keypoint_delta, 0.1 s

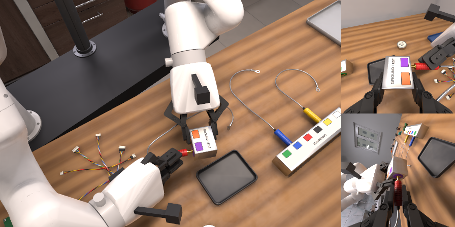R -24 534 203, 69 22 68, 7 93 -37, 15. L 43 533 274, 13 58 -81, -99 -1 -17, 51. Camera 659, -4 85 52, 100 4 0

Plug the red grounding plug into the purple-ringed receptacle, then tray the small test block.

R507480514503543484502511488 L488500499502496502483496493
